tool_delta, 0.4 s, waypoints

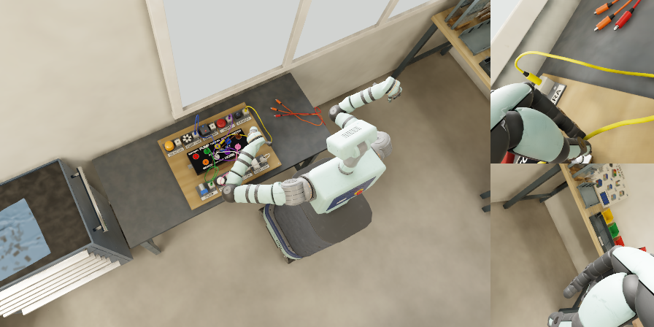R 895 1635 959, 16 97 -20, 79 0 61, 11, tips 13 23 104, 13 55 105, 5 37 62. L 179 1824 803, 0 100 -1, 8 -1 -100, 0, tips 12 -33 105, 14 -45 106, 5 -37 62. Base. Camera 2694, 7 94 33, 100 -7 0

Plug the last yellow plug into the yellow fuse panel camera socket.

R500500500500500500500t500500500i499501500m500500500 L500500500500500500501t502483493i503517493m500500496 B500500500
